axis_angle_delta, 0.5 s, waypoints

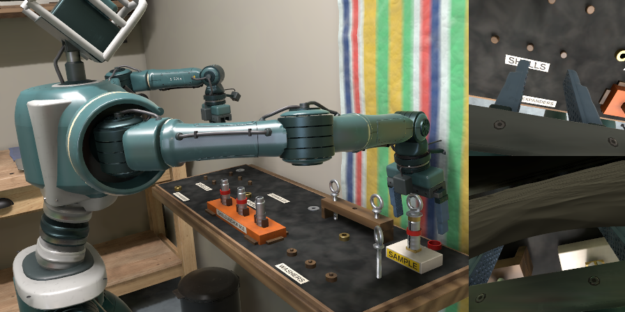R 614 -374 68, 17 -1 -99, -1 -100 0, 106. L 473 275 152, 1 0 -100, -1 -100 0, 40. Base. Camera -151 -1025 484, 44 86 -25, 88 -48 -8

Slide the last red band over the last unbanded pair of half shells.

right position: 0.0 0.0 -1.9; rotation: 0.19 -0.79 -0.58 0.3
left position: 0.5 1.1 -0.9; rotation: 0.81 -0.43 0.40 0.5
base: 0.0 0.0 0.0
